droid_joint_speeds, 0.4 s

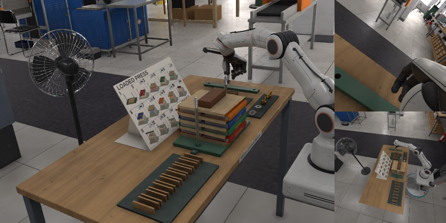R joints 30 48 56 -56 70 54, 692 -482 43, 0 0 -100, 3 -100 0, 29, tips 23 31 156, 23 102 157, 9 62 106, -14 57 94, -30 56 84. Torso joints 425. Base. Camera -132 1271 762, 53 -74 -41, -83 -56 -8

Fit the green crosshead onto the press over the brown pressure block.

[0.00, 0.04, 0.06, 0.00, -0.09, 0.10, 0.79, 0.000, 0.000, 0.000, 0.000, 0.000, 0.000, 0.000, 0.000, 0.000, 0.000, 0.000, 0.000, 0.000, 0.000, 0.000, 0.000, 0.000, 0.000, 0.000]
